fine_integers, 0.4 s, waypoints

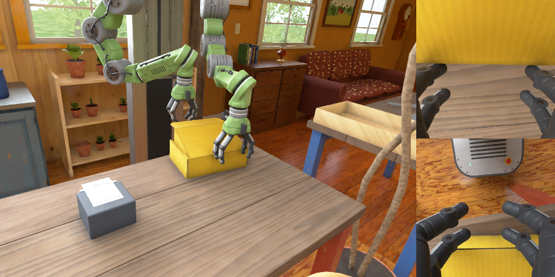R 255 -29 121, -8 0 -100, 6 100 0, 39, tips 18 -27 146, 18 28 147, -18 28 146, -18 -28 146. L 546 32 78, 0 0 -100, 6 100 0, 92, tips 18 55 147, 18 -54 147, -18 -54 147, -18 54 147. Base. Camera 1243 -519 538, -77 49 -41, 51 86 7
25505,-2947,12099,-905,-30627,10,3909,1805,-2749,14634,1842,2759,14663,-1842,2809,14623,-1842,-2767,14637,54562,3209,7800,-949,-31374,-15,9249,1799,5450,14705,1842,-5399,14667,-1842,-5372,14692,-1842,5367,14687,0,0,0

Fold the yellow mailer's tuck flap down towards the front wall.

26885,-3018,11901,-922,-30750,43,3940,1805,-2758,14633,1842,2821,14658,-1842,2820,14617,-1842,-2733,14689,54588,3232,7780,-948,-31369,-17,9266,1793,5449,14709,1842,-5390,14676,-1842,-5408,14689,-1842,5402,14684,-10,9,2
